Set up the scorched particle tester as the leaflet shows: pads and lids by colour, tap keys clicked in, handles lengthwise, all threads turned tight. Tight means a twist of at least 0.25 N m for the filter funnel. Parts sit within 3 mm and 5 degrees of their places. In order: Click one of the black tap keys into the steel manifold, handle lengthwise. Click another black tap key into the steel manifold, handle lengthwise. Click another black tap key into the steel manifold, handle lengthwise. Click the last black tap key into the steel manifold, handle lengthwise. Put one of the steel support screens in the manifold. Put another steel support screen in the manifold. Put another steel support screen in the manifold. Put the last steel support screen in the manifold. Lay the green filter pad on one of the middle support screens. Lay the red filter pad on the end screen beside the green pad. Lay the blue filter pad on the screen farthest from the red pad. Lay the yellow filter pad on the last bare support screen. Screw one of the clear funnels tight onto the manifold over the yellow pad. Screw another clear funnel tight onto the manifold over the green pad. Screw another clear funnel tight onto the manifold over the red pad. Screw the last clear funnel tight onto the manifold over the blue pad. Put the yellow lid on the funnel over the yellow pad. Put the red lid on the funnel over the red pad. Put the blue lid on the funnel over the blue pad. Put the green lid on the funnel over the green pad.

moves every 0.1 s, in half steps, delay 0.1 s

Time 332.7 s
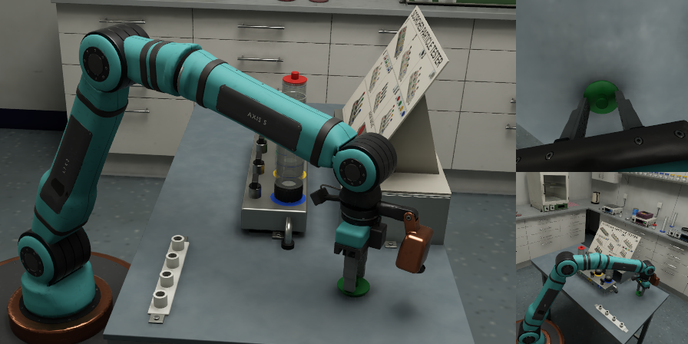C527 R544692512500600500545500589040

R499498503500500500460
hold
hold
hold
R498488501
R498470501
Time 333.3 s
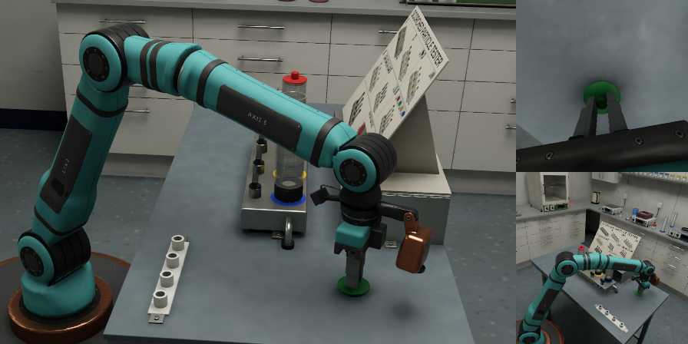C527 R544692513500600500545500589016

R498440505
R496410512
R494388524
R491380535
R488384549
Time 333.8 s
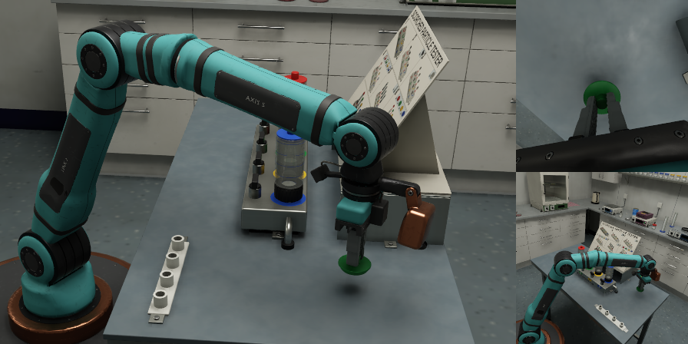C527 R544676515500600500545500589016

R486390562
R483400576
R480406592
R478414604
R475422613
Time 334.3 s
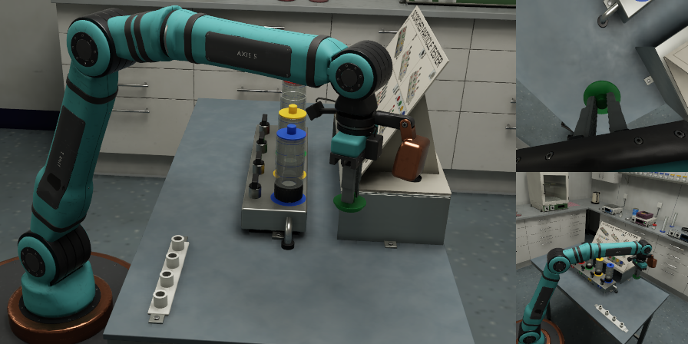C527 R541653531500600500545500589016

R475432618
R474440622
R474448627
R472456629
R471462632
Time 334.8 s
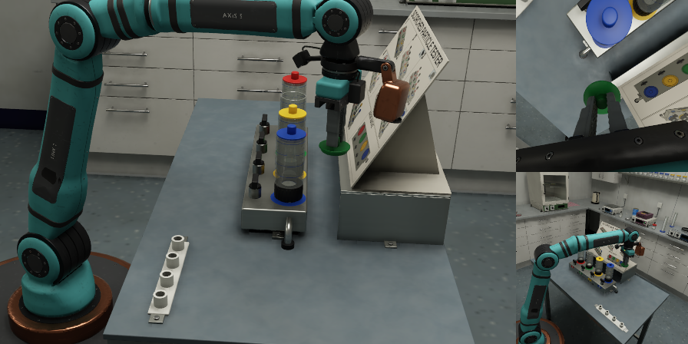C527 R535640557500600500545500589016

R471466632
R471468632
R471472632
R470474634
R470478634
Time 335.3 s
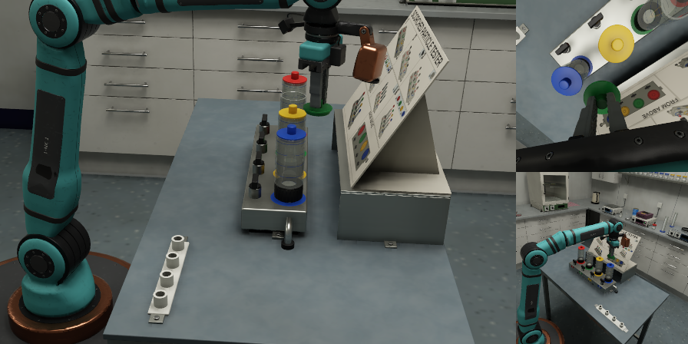C527 R529633587500600499545501589016

R470484634
R470492634
R472504627
R475516613
R480530586
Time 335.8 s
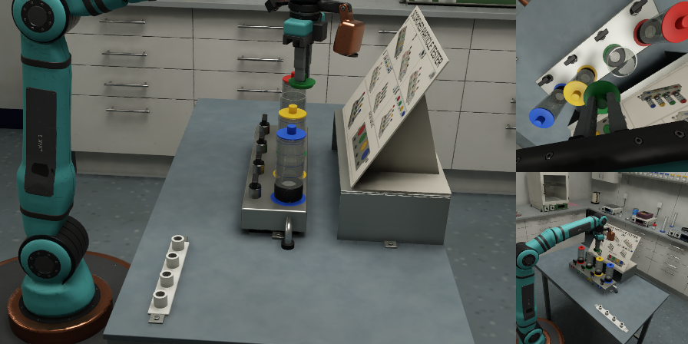C527 R523632616500600499545501589016

R488540553
R492538526
hold
R497506503
hold
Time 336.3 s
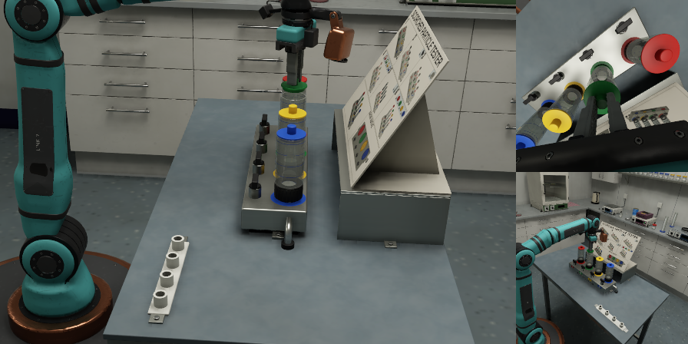C527 R521639625500600500545500589016

hold
R497498499
hold
hold
R497498497
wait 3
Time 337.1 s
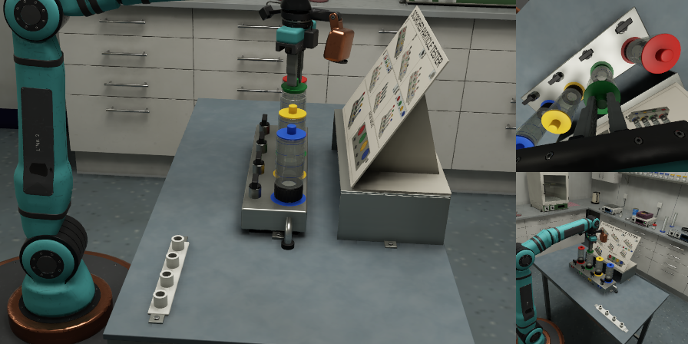C527 R521639625500600500545500589016

R496504499
R496510499
R496514499
R498516501
R498518501
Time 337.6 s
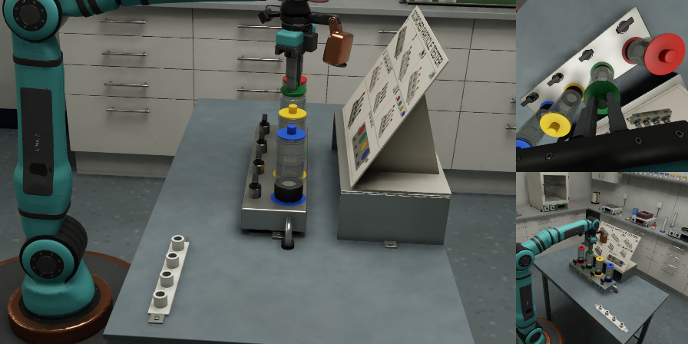C527 R521641625500600500545500589016

R498518501
R496512499
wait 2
R497500499
hold
R497500499500500500540
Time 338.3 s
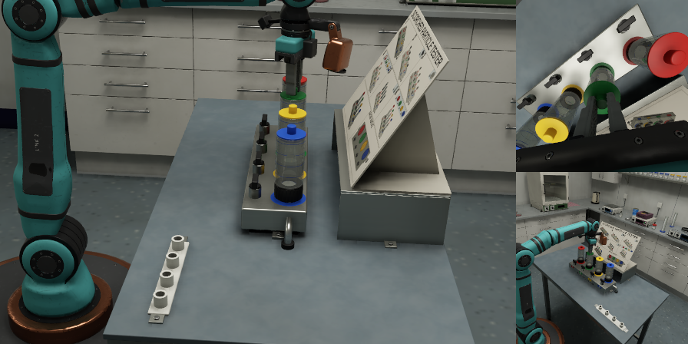C527 R521644625500600500545500589016

R497500499500500500540
R497500499500500500538
hold
R498494501
R498480501
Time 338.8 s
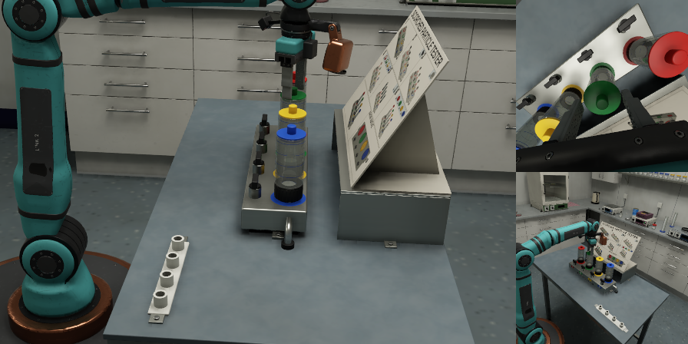C527 R521644625500600500545500589060

R496464499
R481444501
R463434503
R432436506
R405448507
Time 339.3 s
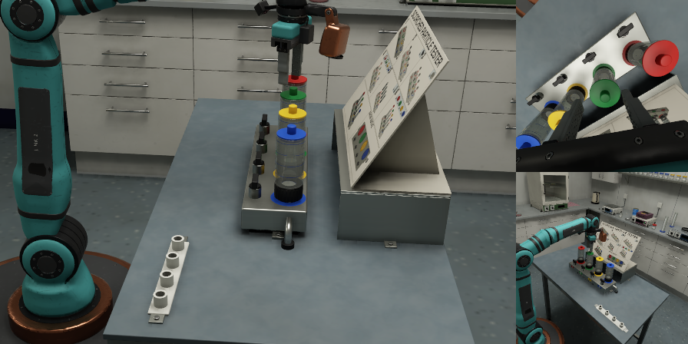C527 R516634625500600500545500589060

R388464507
R388478507
R411494507
R440504505
R469508503500500500500
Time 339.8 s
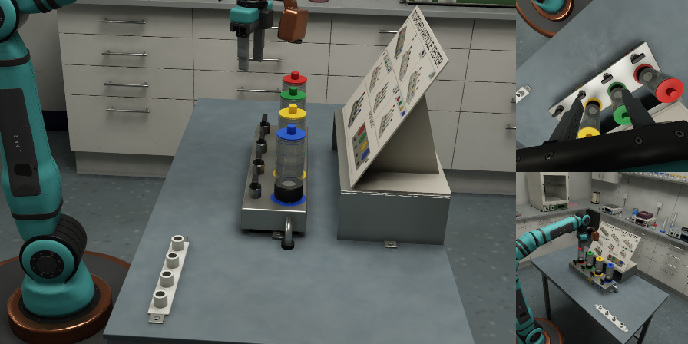C527 R495630627500600500545500589060

R485504501
R494500500
hold
hold
hold
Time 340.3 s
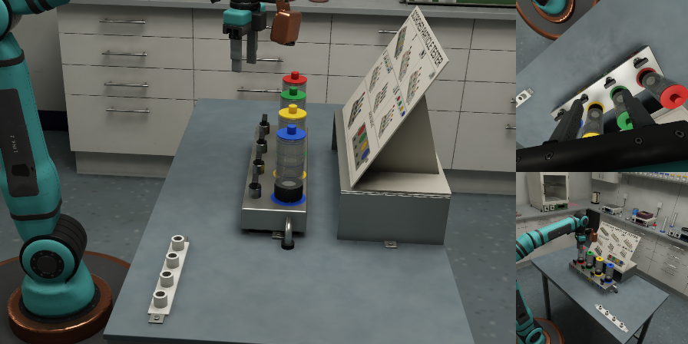C527 R494630627500600500545500589060

hold
R498498501
hold
hold
hold
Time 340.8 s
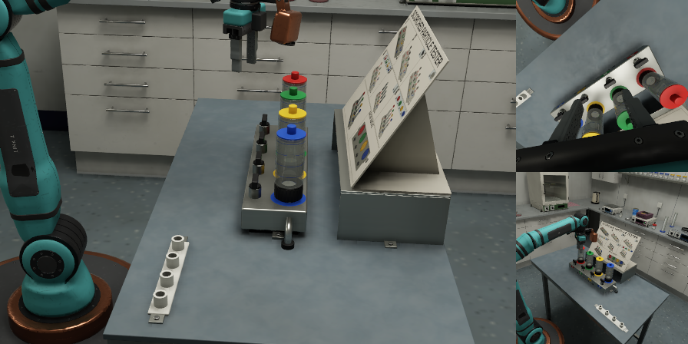C527 R494630627500600500545500589060

done
